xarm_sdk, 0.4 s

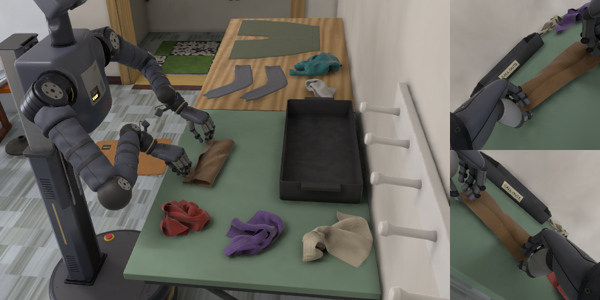R 385 -30 36, 26 2 -97, 96 7 26, 11, tips 15 34 124, 21 60 125, 4 60 125, -12 61 122, -27 62 109. L 425 171 40, 25 -6 -97, -93 26 -25, 11, tips 15 -34 124, 21 -60 125, 4 -61 125, -13 -60 121, -28 -62 110. Base. Camera 801 -1345 1019, -16 82 -55, 99 15 -6
right.set_servo_cartesian([384.8, -30.1, 35.7, 165.1, 0.1, 94.2])
right.set_gripper_position(100)
right.move_thumb(15.1, 33.7, 124.4)
right.move_index(21.1, 59.8, 125.2)
right.move_middle(3.8, 60.3, 125.2)
right.move_ring(-12.4, 60.7, 121.6)
right.move_little(-27.4, 62.4, 109.0)
left.set_servo_cartesian([425.3, 170.8, 40.3, -165.3, 0.2, -105.6])
left.set_gripper_position(102)
left.move_thumb(14.9, -33.7, 124.1)
left.move_index(21.1, -59.7, 124.8)
left.move_middle(4.1, -60.6, 125.0)
left.move_ring(-12.7, -60.3, 121.4)
left.move_little(-27.9, -61.7, 109.6)
base.move(0.0, 0.0, 0.0)

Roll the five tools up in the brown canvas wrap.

right.set_servo_cartesian([384.7, -29.4, 39.5, 163.7, -0.3, 94.2])
right.set_gripper_position(262)
right.move_thumb(14.9, 23.9, 124.4)
right.move_index(20.6, 69.6, 125.7)
right.move_middle(3.7, 69.9, 125.5)
right.move_ring(-12.4, 70.5, 121.6)
right.move_little(-27.4, 72.2, 109.0)
left.set_servo_cartesian([423.9, 169.9, 44.4, -163.6, 0.0, -105.6])
left.set_gripper_position(275)
left.move_thumb(15.2, -23.3, 124.4)
left.move_index(21.2, -70.0, 125.7)
left.move_middle(4.0, -70.4, 125.0)
left.move_ring(-12.7, -70.6, 121.4)
left.move_little(-27.9, -72.9, 109.6)
base.move(-0.1, 0.0, 0.0)
